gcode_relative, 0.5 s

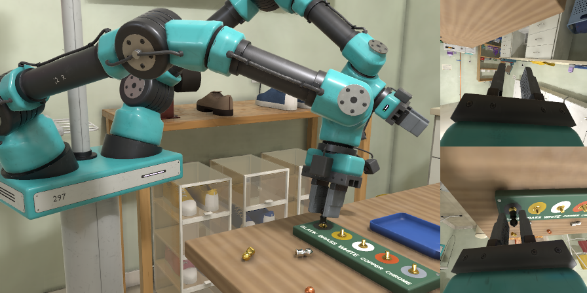R 741 58 52, -1 -29 -96, 100 -10 2, 22. L 760 456 157, 81 24 -54, -26 97 4, 31. Camera 1116 -614 335, -67 71 -22, 72 69 0

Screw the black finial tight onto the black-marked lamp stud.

T1 G91 G1 X0.0 Y-2.5 Z-2.1 A12.9 B-0.3 C-0.3 S21.9
